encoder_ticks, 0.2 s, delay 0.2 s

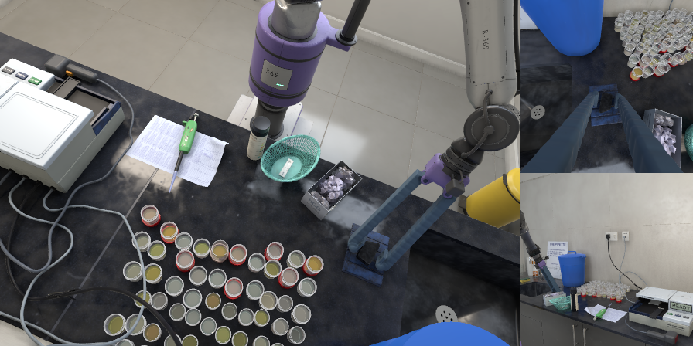R joints -40 41 86 -30 43 74, 788 464 37, 40 -10 -91, -23 -97 0, 55. Torso joints 75. Camera 1156 162 828, -51 -5 -86, -35 93 15
1588,2514,3023,1711,2533,2889,55,75

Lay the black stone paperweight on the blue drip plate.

1587,2502,3019,1719,2547,2880,55,75
